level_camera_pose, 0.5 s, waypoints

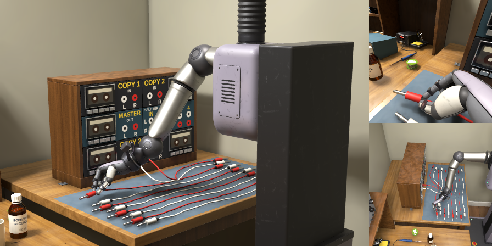R -256 499 1559, -44 73 -52, -75 1 66, 0, tips 12 30 104, 14 45 105, 6 37 55, -8 34 49. Base. Camera 1334, 0 19 98, 100 0 0
R436625640456573448425501566000t500500500i500500500m500500500r500500500 B500500500

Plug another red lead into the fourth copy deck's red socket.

R445608649438575477459495591000t501509497i501491497m500501498r499502499
